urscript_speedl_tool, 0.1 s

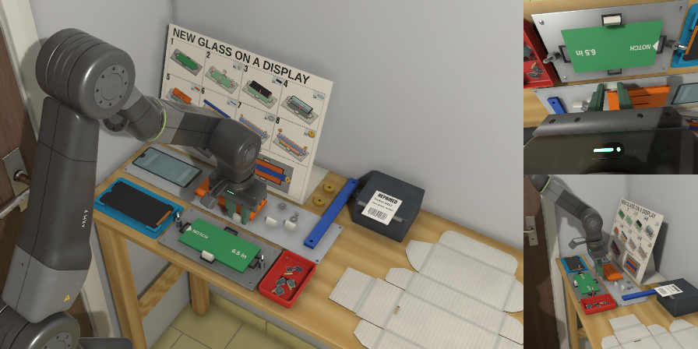R -27 994 905, 1 99 13, -86 -5 51, 23. Camera 1051, 2 69 72, 100 -2 0

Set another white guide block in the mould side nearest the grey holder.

speedl(in_tool([0.040, 0.021, 0.048, -0.03, -0.11, -0.06]), a=5)
rq_move(255)
